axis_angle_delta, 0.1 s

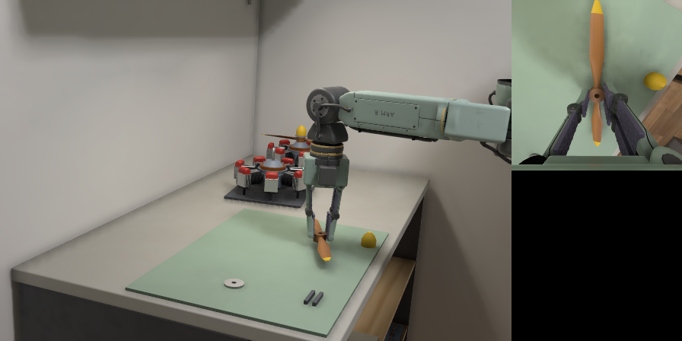R 572 275 45, 0 0 -100, -92 -39 0, 24. Base. Camera 262 1408 442, 36 -90 -24, -92 -38 5

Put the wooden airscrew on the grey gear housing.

position: 1.9 -2.6 2.8; rotation: -0.01 -0.05 -1.00 1.3; gripper: 1.2
base: 0.0 0.0 0.0
